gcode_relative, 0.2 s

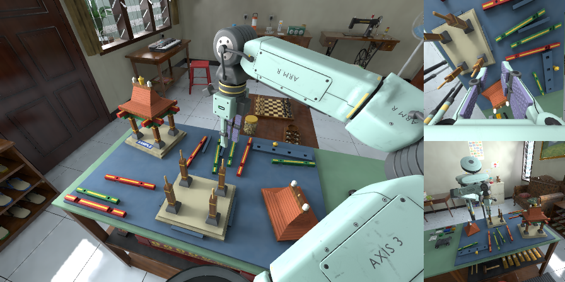R 633 -75 230, -1 0 -100, 75 -66 -1, 28. Base. Camera 240 -4 567, 75 -4 -66, -6 -100 0

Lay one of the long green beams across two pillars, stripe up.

G91 G1 X21.1 Y-7.3 Z-19.8 A0.0 B-0.2 C-8.6 S28.0
